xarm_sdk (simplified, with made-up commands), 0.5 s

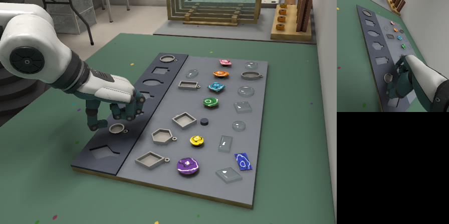R 383 -472 33, 0 0 -100, 97 24 0, 26, tips 16 19 107, 17 75 108, 6 44 68, -10 40 61, -22 40 55. Base. Camera 414 -938 380, 12 80 -59, 98 -20 -8
arm.set_servo_cartesian([382.9, -471.9, 33.4, -179.9, 0.1, 104.2])
arm.set_gripper_position(228)
arm.move_thumb(16.4, 18.7, 106.7)
arm.move_index(16.7, 74.9, 108.4)
arm.move_middle(6.0, 43.9, 68.4)
arm.move_ring(-10.2, 40.2, 60.6)
arm.move_little(-21.9, 39.9, 55.4)
base.move(0.0, 0.0, 0.0)

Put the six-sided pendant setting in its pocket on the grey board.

arm.set_servo_cartesian([451.6, -512.5, 34.8, -180.2, 0.1, 94.0])
arm.set_gripper_position(242)
arm.move_thumb(16.3, 17.5, 106.7)
arm.move_index(16.7, 75.9, 107.4)
arm.move_middle(6.0, 43.9, 73.4)
arm.move_ring(-10.2, 40.2, 66.2)
arm.move_little(-21.1, 39.9, 58.2)
base.move(-0.1, 0.0, 0.0)
